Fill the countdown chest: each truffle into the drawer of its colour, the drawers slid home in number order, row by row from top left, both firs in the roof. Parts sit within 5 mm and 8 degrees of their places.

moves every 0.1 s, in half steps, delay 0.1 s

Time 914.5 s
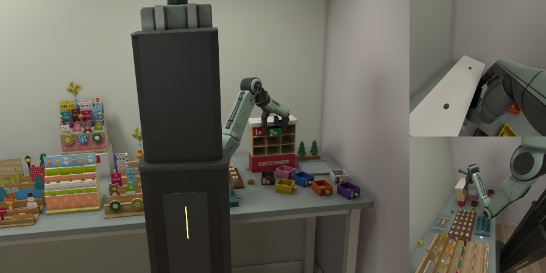C519 R570638673497595530600500509043t519514649i519598650m508553581r487550572e501644601

Rm500500506r500499505
R500500496m500499505r500500504
R501500478
R503500458m500500502
R497502450
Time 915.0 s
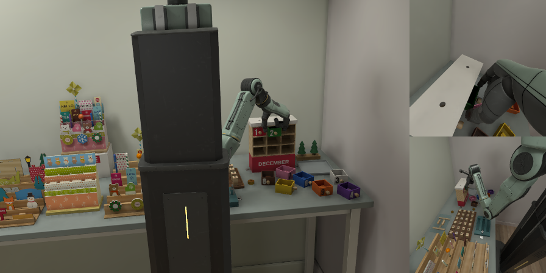C519 R571638669497595530600500509043t519513649i519598650m508553589r487548580e500644600

R485504454
R469510469
R458514485
R460514497
R472510505
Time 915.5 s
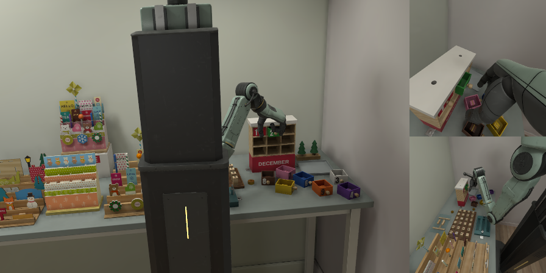C519 R563640661497595531600500509043t519513649i519598650m508553589r487548580e494647592

R486504510
R494500512
R498500514
R498500518
R499498522
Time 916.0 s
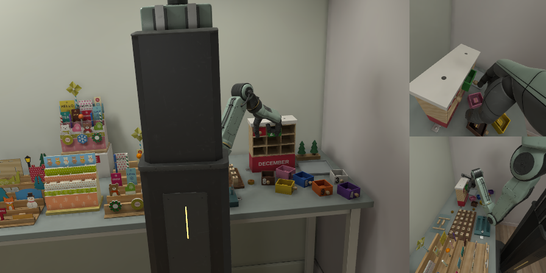C519 R560641664497595530600500509043t519513649i519598650m508553589r487548580e492647591

R499498522
R498500518
R498500514
hold
hold
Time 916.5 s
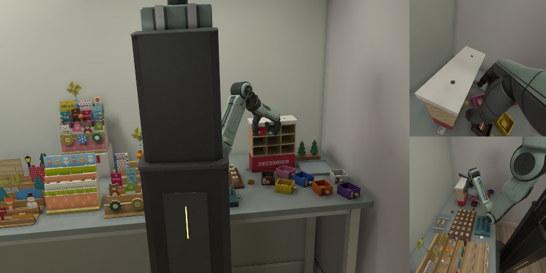C519 R560641669497595530600500509043t519513649i519599650m508553589r487548580e493646595

R500500500
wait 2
R500500496
R500500488
R503500478
R509502470
R529512467
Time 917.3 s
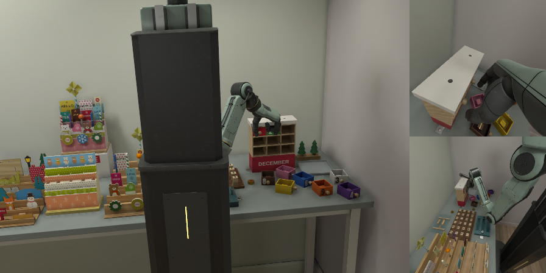C519 R560641666497595531600500509043t519513649i519599650m508553589r487548580e493647593

R553522467498502500500
R573532466496502498500
R585538468494504498500
R589540470492506498500
R591538470492506498500
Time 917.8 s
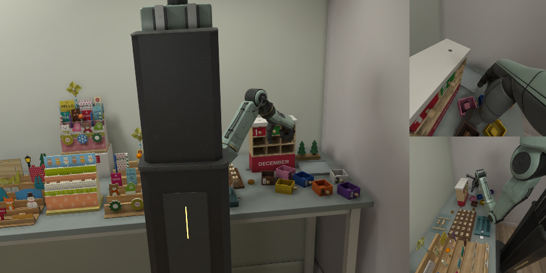C519 R576648657497596528600501508043t519513649i519599650m508553589r487548580e496647590

R591538470494504498500
R589540470494504498500
R589540470492506498500
R589540472492506498500
R591540472492506496500
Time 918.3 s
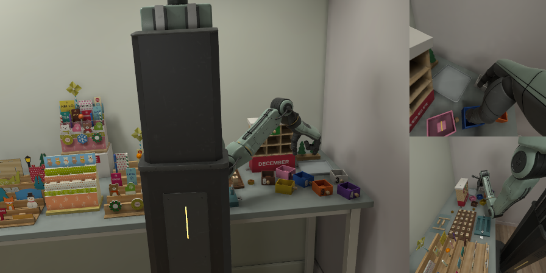C519 R601659648498598521600501503043t519513649i519599650m508553589r487548580e506644592

R591540472492506496500
R589538472494506498500
R585536472494504498500
R573530476
R558524481498502498500
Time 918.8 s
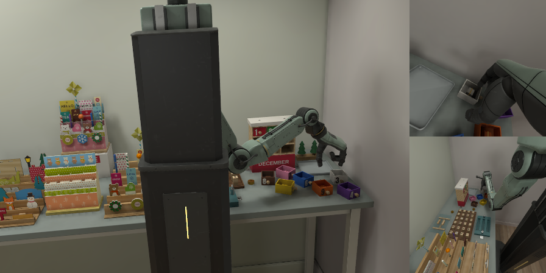C519 R626670640499599515600501499043t519513649i519599650m508553589r487548580e521638594

R532514489498502498500
hold
hold
hold
hold
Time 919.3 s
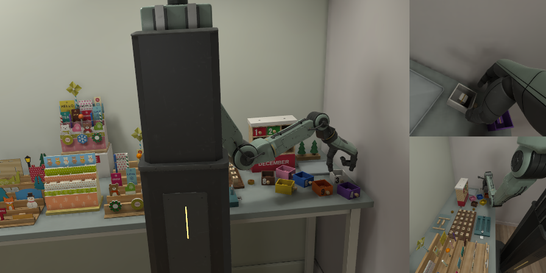C519 R634674637500599514600501498043t519513649i519599650m508553589r487548580e526636594

hold
R502520502
R502538502500500498500
R500542502
R498532500
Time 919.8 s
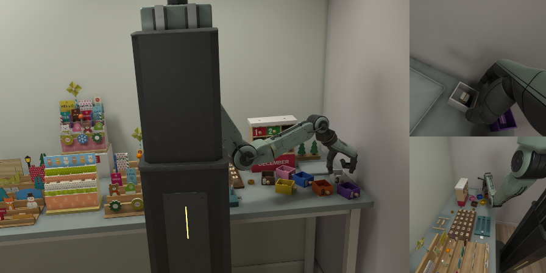C519 R634678637500599514600500498043t519513649i519599650m508553589r487548580e525636594

R498518500
hold
R500500500
hold
Rt500502500i500498500
Rt500505500i500495500
Rt500505500
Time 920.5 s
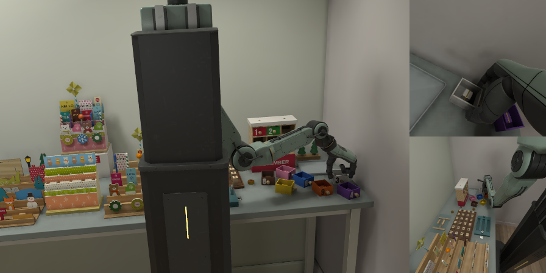C519 R634682637501599514600500498042t519514649i519598650m508553589r487548580e524637594

Rt500505500i500495500
Rt500504500i500495500
Rt500504500i500495500
Rt501500500i500499500
Rt500505499i501495499m500500499r500500499
Rt501510499i502490499m500499496r500500496
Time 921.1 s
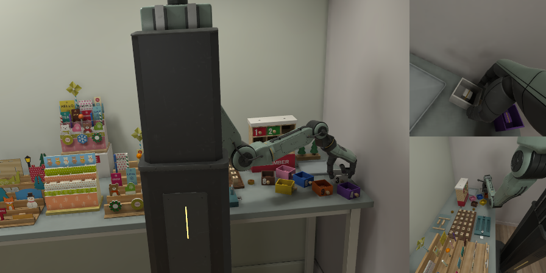C519 R634682637501599514600500498034t519519649i519592650m508553589r487548580e524637594

Rt501513498i502488498
Rm500500496r500500496
Rt500513498i501487498m500500496r500500497
R498496500m500500496r500500497
R494478502502500500500m500500496r500500497
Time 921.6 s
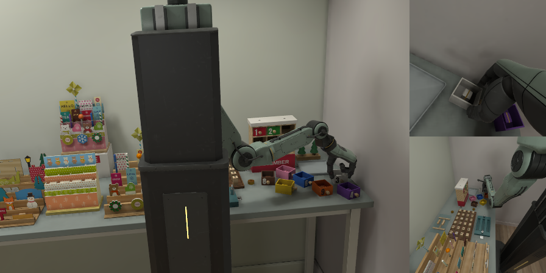C519 R634682637501599514600500498032t520520648i520591650m508552584r487548575e524637594

R486458504504500498500m500500496r500501497
R466438515504498498500
R443426525502496500500t501513498m500500496r500501497
R427426532500496502500
R423432534500494502500
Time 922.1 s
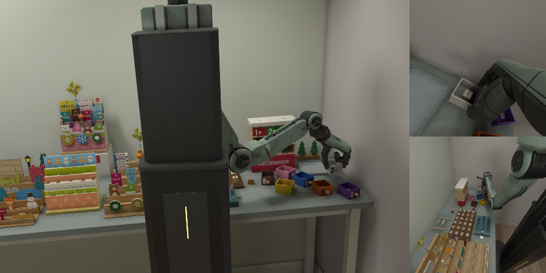C519 R627670640502599516600498499032t519520648i519591650m508552578r487549571e520639594

R421434536500492502500m500502499r500501498
R419436536500492502500
R417436538500494502500
R419436538500494502500r500502499
R423438538500492502500
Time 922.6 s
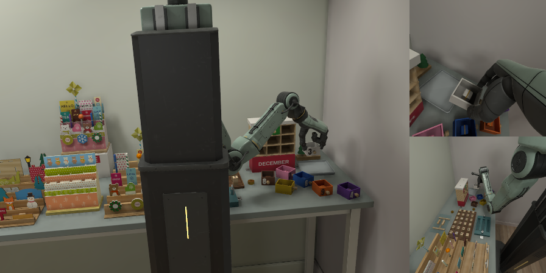C519 R605651650501599516600498505033t519521648i519591650m508554576r487550568e512642596

R431446538
R447460535498496502500
R465474531
R482486520
hold
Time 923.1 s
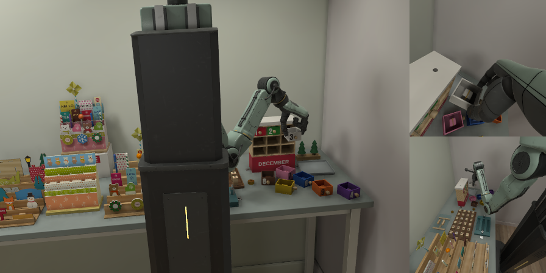C519 R588639659501599516600498509033t519521648i519591650m508554576r487552567e510641602

hold
hold
R500500500502502502500
R500500504
R500498512
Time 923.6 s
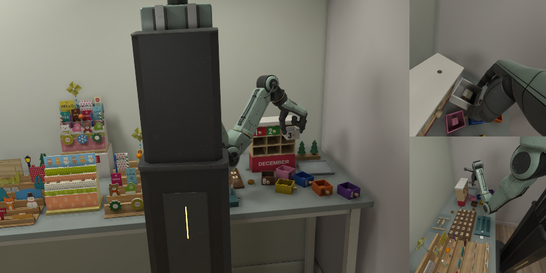C519 R588638660499599516600499508033t519521648i519591650m508554576r487552567e510640603

R498498518502500500500
R498500520
R498500518
R498498510
hold
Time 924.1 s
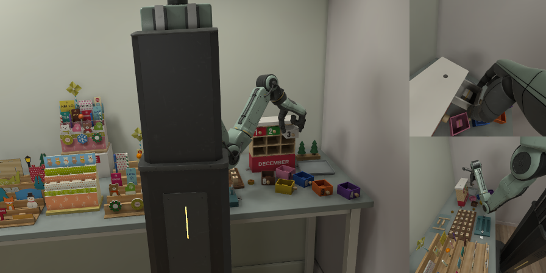C519 R587638665499599517600499508033t519521648i519591650m508554576r487552567e511640605

hold
R498500516
R497502534
R495502540
R497500536
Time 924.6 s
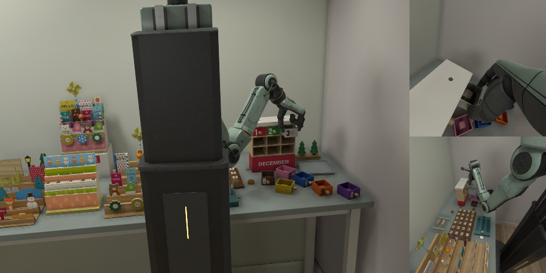C519 R587638669499599517600499508033t519521648i519591650m508554576r487552567e511639607

R498498520
hold
hold
hold
Rt501510499i501490499
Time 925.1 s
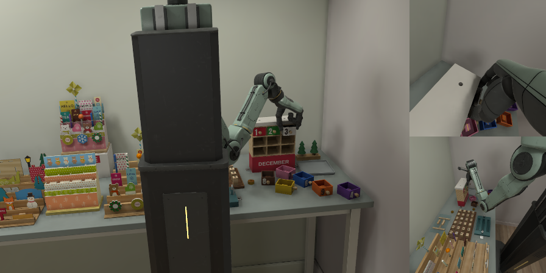C519 R587638674499599517600499508033t519521648i519591650m508554576r487552567e511638610

Rt500503500i500497500
Rt500499500i500501500
hold
Rt500499500i500501500
Rt500499500
Rt500497500i500503500
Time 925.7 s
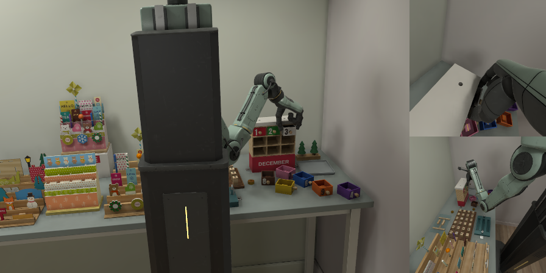C519 R587638674499598517600499508036t519519649i519593650m508554576r487552567e511638610

Rt500494500i500506500m500499504r500498504
Rt500496500m500500507r500498506
Rm500500507r500499506
Rm500500507r500499507
Rm500499506r500499506
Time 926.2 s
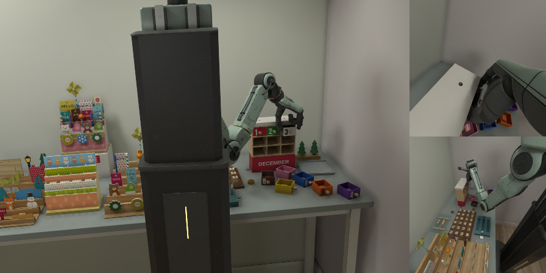C519 R587638674499598517600499508043t519514649i519599650m508554583r487550573e511638610

R500500496m500499505r500498505
R501500478m500499503r500499503
R505500460
R513502452
R521506455
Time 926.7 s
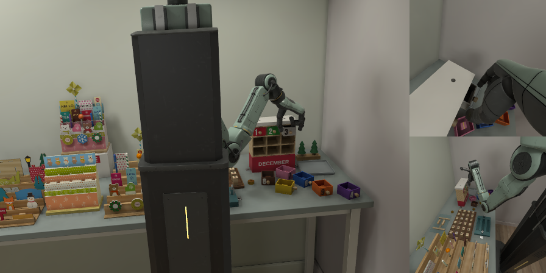C519 R587638668499598517600499508043t519514649i519599650m508552589r487548579e511639607

R533512473
R544516491
R540512503
R530508509
R514504514
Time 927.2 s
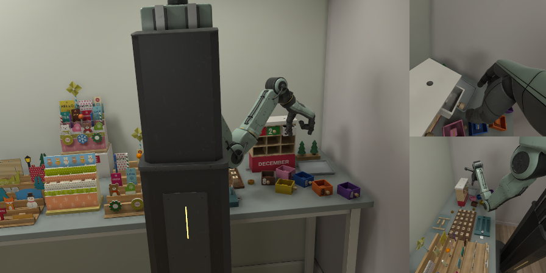C519 R597641663499599517600500508043t519514649i519599650m508552589r487548579e514639604

R502500514
R496498516
R496498516
R498498516
R498500516
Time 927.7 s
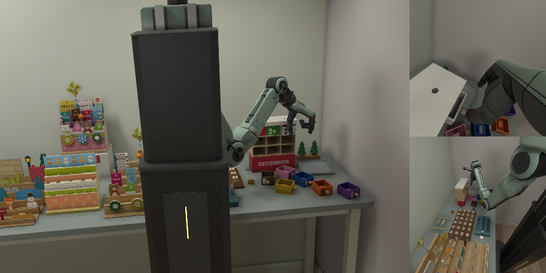C519 R598641667499599517600499508043t519514649i519599650m508552589r487548579e515637606

R498500516
R498500516
R498500514t501500500
R498500512
hold
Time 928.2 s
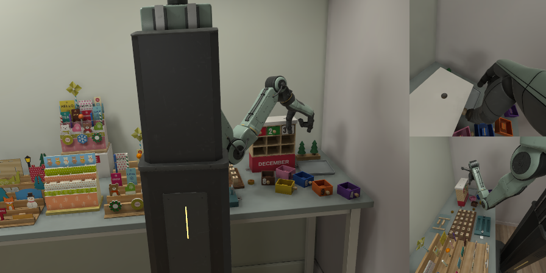C519 R597641672499599517600499508043t519514648i519599650m508552589r487548579e516636609

hold
hold
R500500496
R502500488
R503502474
R509506460
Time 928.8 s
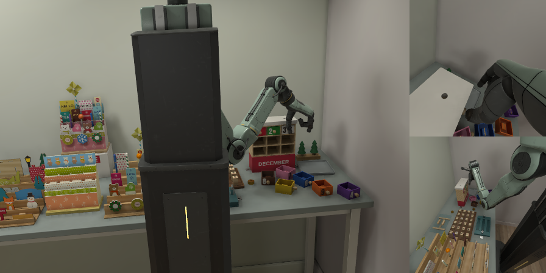C519 R598641671499598517600499508043t520514649i519599650m508552589r487548579e516636609

R523518441502498500500
R538530425504494500500
R548540417508488500500
R552544413512484498500
R554546413514484498500
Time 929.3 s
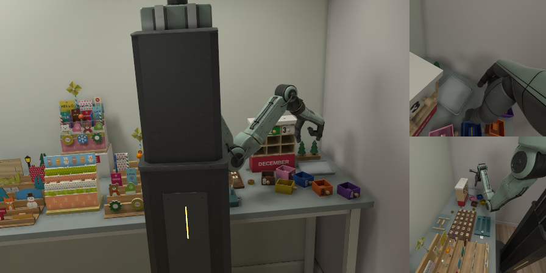C519 R605648654498598520599499513043t520514649i519599650m508552589r487548579e515640597

R554546415514484498500
R552546415512484498500
R552546415512484498500
R554546415514482498500
R556546415514484500500
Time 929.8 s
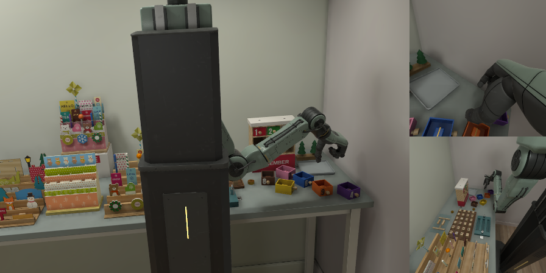C519 R620661631495595532596495529043t520514649i519599650m508552589r487548579e517641584

R554546415512484500500
R550544419510486500500
R544538431508490500500
R535528447
R517516470
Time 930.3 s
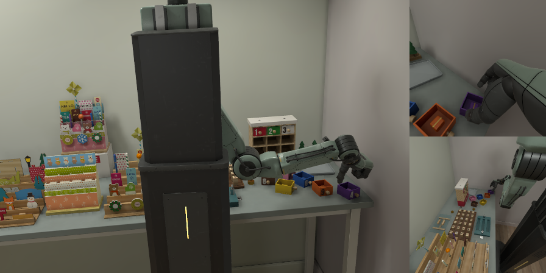C519 R634673609489590542590491542043t520514649i519599650m508552589r487548579e530635573

hold
hold
R500498502
R500502500500500500500
R500520500
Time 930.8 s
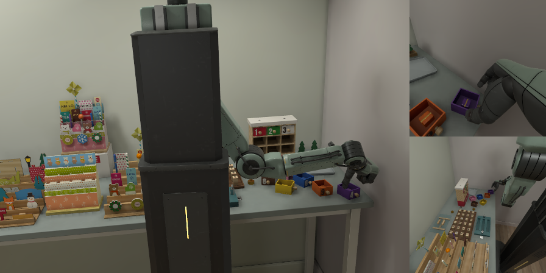C519 R636675605489590542590491542043t520514649i519599650m508552589r487548579e532634571

R500538502
R500538502
R500530502
R500516500
hold
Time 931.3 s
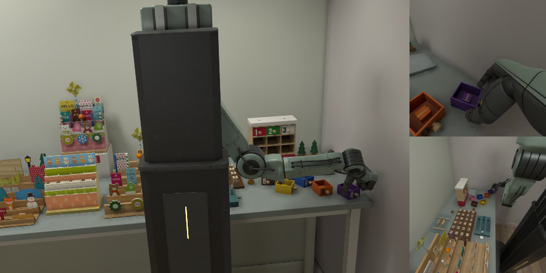C519 R637683605489590542590491542043t520514649i519599650m508552589r487548579e532634571

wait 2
Rt500502500i501498500
Rt500505500i501495500
Rt500505500i500495500
Rt500505500i500495500
Rt500504500i500495500
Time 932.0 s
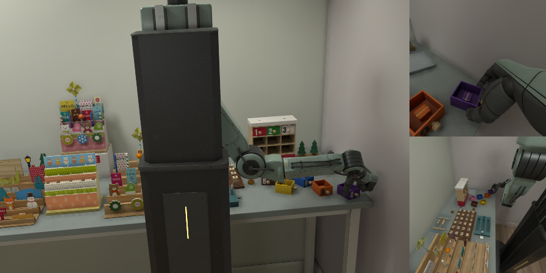C519 R637683605489590542590491542037t520517649i520595650m508552589r487548579e532634571

Rt500504500i500495500
Rt500501500i500498500
Rt500506499i500494499m500500498r500500498
Rt500511499i501490499m500500496r500500496
Rt501512498i502488498
Rt501514498i502487498m500500496r500500496
Rm500500496r500500497
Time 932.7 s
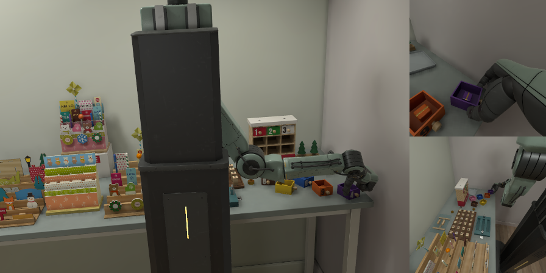C519 R637683605489590542590491542032t519520649i519591650m508552586r487549576e532634571

R500496500m500500496r500500497
R500482500502500502500m500500496r500501497
R496462502502500504500
R482444510m500500496r500501497
R463438523500502502500
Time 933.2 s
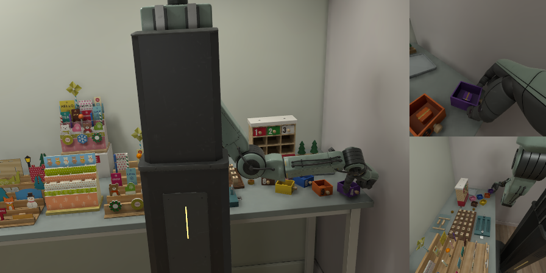C519 R636679605488590543590492542032t519520648i520591650m508552580r487549571e532634571

R443446533500506502500m500501497r500501497
R429458542502508500500
R421470548502510500500
R415476550500510502500m500501499r499501499
R413480552500510502500
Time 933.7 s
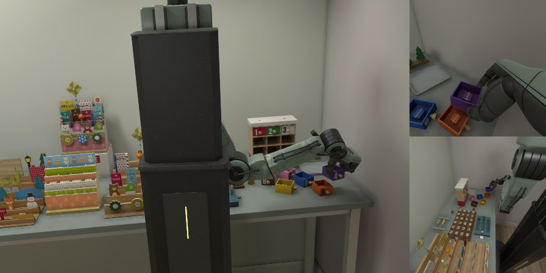C519 R621665615491590543593492536032t519520648i520591650m508553576r487551568e517642576

R413482552502510500500
R415482552502510500500
R415480552502512502500
R415480552500512502500
R415482550500510502500
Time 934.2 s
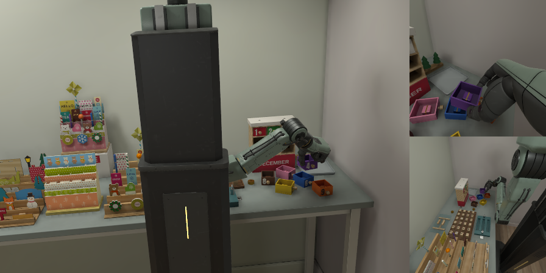C519 R597660629496590544596492525033t519520648i520591650m508554575r486551567e494648579

R415482550502510502500
R415480550502510500500
R417480550500510500500
R419482550500510502500
R423482550502508502500
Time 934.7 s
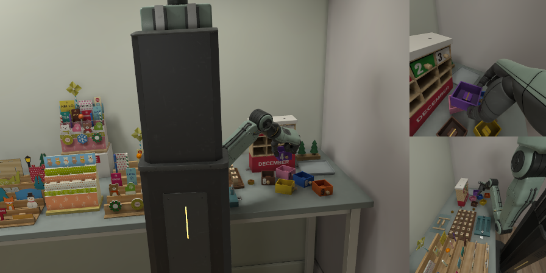C519 R573654643501590544599492514033t519520648i520591650m508554575r486551567e477649575

R427484550502506502500
R443488545
R461492539
R481496524
R494498508500500500500
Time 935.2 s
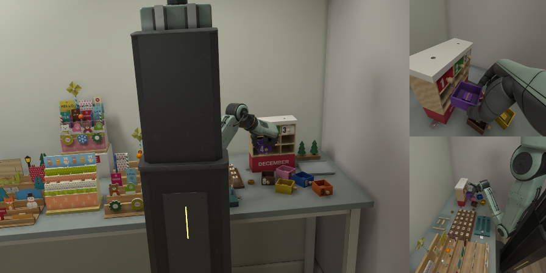C519 R556650656503589545599492508033t519520648i520591650m508554575r486551567e474649571

hold
hold
R500500502502500502500
R500502504
R500502512
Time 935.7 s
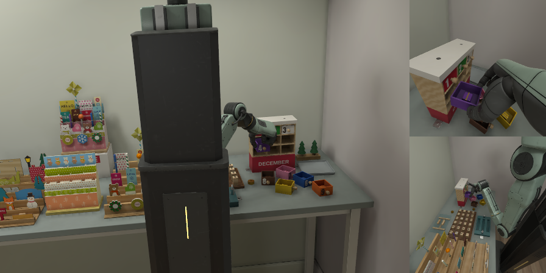C519 R555650657503589545599493508033t519520648i520591650m508554575r486551567e474649571

R498500518
R498498520500502500500
R498498518
R498500510t502513498
R500500502
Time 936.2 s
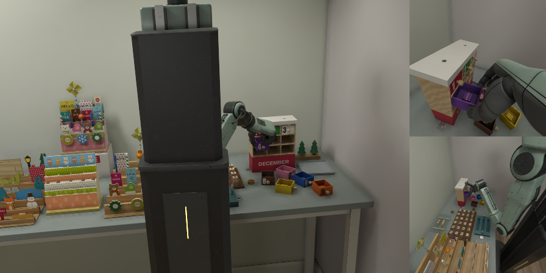C519 R555650662503589545599493507033t519520648i520591650m508554575r486551567e477649573

hold
R500500500
R500500502
R498500516
R497500530500498498500
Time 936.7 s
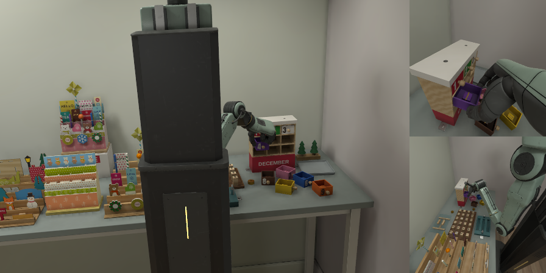C519 R555650662503589545599493507033t520520648i520591650m508554575r486551567e477649574

R497500536
R497500532
R498500518
hold
hold
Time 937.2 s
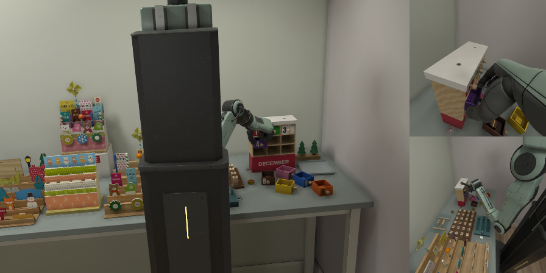C519 R554651670504589545599492508033t520520648i520591650m508554575r486551567e480649578

Rt501510499i501490499
Rt500503500i500497500
Rt500499500i500501500
hold
Rt500499500i500501500
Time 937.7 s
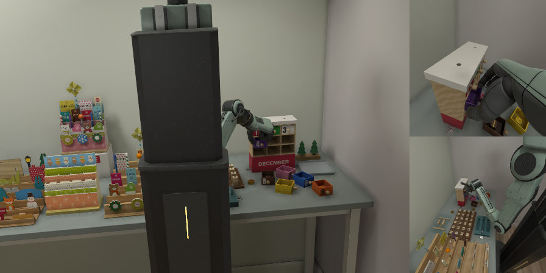C519 R554651670504589545599492508035t520519649i520592650m508554575r486551567e480649578

hold
Rt500497500i500503500
Rt500495500i500506500m500499504r500499503
Rm500498508r500499506
Rm500498509r501499506
Rm500499509r501499507
